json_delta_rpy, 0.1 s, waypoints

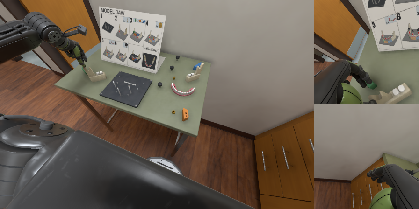R 440 -372 1156, 1 -1 -100, 87 -50 1, 96, tips 15 -12 123, 21 106 124, 4 106 125, -13 107 122, -28 104 102. L 411 572 988, 0 0 -100, -74 -67 0, 32, tips 15 -24 124, 23 -70 126, 7 -70 125, -10 -40 66, -21 -39 60. Base. Head 22 56. Camera 87 27 1338, 52 21 -83, 37 -93 0

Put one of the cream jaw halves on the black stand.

{"right": {"position": {"x": -0.3, "y": -0.5, "z": -0.1}}, "left": {"position": {"x": -0.9, "y": -1.1, "z": -8.1}, "rotation": {"roll": 0.3, "pitch": -0.2, "yaw": -0.4}, "grip": 0.30, "thumb": {"thumb_x": 1.0, "thumb_y": -4.0, "thumb_z": -1.0}, "index": {"index_x": 0.0, "index_y": 3.0, "index_z": -1.0}, "middle": {"middle_x": -1.0, "middle_y": 2.0, "middle_z": -1.0}, "ring": {"ring_x": -0.1, "ring_y": -0.3, "ring_z": -0.4}, "little": {"little_x": 0.5, "little_y": -0.3, "little_z": -0.7}}, "base": {"forward": 0.3, "left": 0.4, "turn_left": 0.0}}
